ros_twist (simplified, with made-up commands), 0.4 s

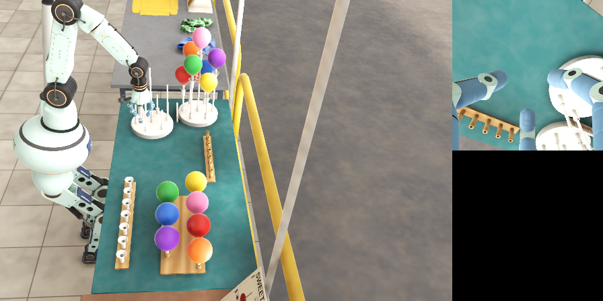R 299 -78 238, 0 1 -100, 17 99 1, 48, tips 0 -32 146, 28 16 146, -28 16 146. Base. Camera 143 -1703 1435, 26 72 -65, 96 -27 8

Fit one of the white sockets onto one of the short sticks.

twist: {linear: {x: -0.051, y: -0.169, z: -0.110}, angular: {x: -0.01, y: -0.01, z: -0.73}}
gripper: {position: 0.048}
thumb: {thumb_x: 0.000, thumb_y: 0.000, thumb_z: 0.000}
index: {index_x: 0.000, index_y: 0.000, index_z: 0.000}
middle: {middle_x: 0.000, middle_y: 0.000, middle_z: 0.000}
cmd_vel: {linear: {x: 0.000, y: 0.000}, angular: {z: 0.000}}
